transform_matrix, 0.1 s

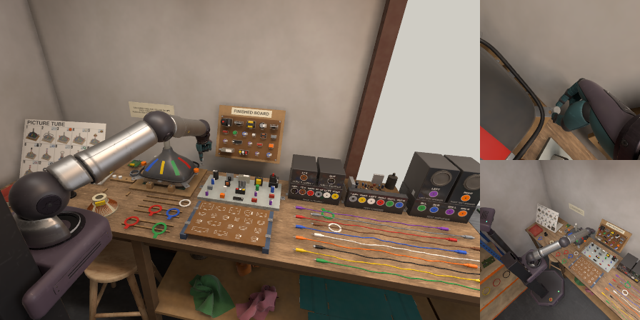R 798 -135 95, 0 0 -100, 97 26 0, 6, tips 15 31 124, 16 59 125, 7 45 63, -10 42 56, -22 41 51. Base. Camera -330 -552 708, 87 16 -46, 20 -98 3
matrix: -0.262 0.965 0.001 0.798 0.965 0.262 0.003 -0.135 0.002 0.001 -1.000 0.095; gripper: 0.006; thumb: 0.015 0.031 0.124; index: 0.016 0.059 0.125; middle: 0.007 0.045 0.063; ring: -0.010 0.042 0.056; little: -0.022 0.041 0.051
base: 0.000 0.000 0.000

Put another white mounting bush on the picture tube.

matrix: -0.262 0.965 -0.007 0.801 0.965 0.262 0.013 -0.136 0.014 -0.004 -1.000 0.088; gripper: 0.000; thumb: 0.016 0.041 0.121; index: 0.017 0.049 0.122; ring: -0.010 0.042 0.057; little: -0.021 0.041 0.052
